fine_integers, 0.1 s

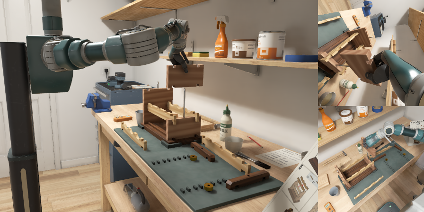R 585 -127 363, 58 3 -82, -6 100 0, 16, tips 16 31 124, 22 62 126, 4 62 125, -12 61 122, -28 58 109. Base. Camera -15 -1171 448, 41 89 -21, 91 -42 1
58486,-12693,36285,-701,25264,255,1619,1619,3087,12447,2206,6241,12568,360,6171,12508,-1231,6070,12163,-2756,5826,10921,0,0,0

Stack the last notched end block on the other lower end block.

59016,-11205,36638,-689,25212,281,157,1653,5698,11440,2035,4646,12001,404,5490,12240,-1205,5742,12051,-2747,5903,10921,-8,1,-1
